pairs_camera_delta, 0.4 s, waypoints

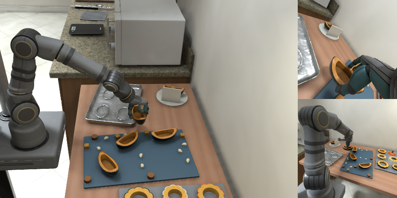R -41 68 1264, -5 82 57, 95 -14 28, 33, tips 13 8 104, 13 69 105, 6 38 53. Base. Camera 1746, 5 -82 -58

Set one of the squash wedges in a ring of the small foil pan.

position x=-64 y=-58 z=+106 rotation rx=-0.5 ry=+14.9 rz=+10.6 grip=-15 thumb thumb_x=+1 thumb_y=+11 thumb_z=-1 index index_x=+1 index_y=-12 index_z=-1 middle middle_x=+0 middle_y=+0 middle_z=+0 | base forward=+0 left=+0 turn_left=+0.0
